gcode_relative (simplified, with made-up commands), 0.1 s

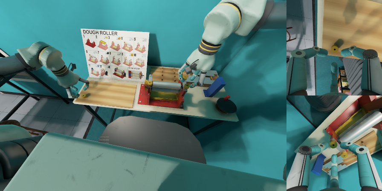R 436 -142 186, 0 0 -100, 92 39 0, 37, tips 0 -26 147, 23 13 147, -22 13 147. L 361 441 61, 0 0 -100, 68 -73 0, 38, tips 0 27 132, 23 -13 133, -24 -14 133. Base. Camera 95 14 514, 56 10 -82, 18 -98 0

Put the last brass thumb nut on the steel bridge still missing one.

T1 G91 G1 X0.0 Y0.0 Z0.0 A0.0 B0.0 C0.0 S36.4
T2 G91 G1 X0.0 Y0.0 Z0.0 A0.0 B0.0 C0.0 S38.2
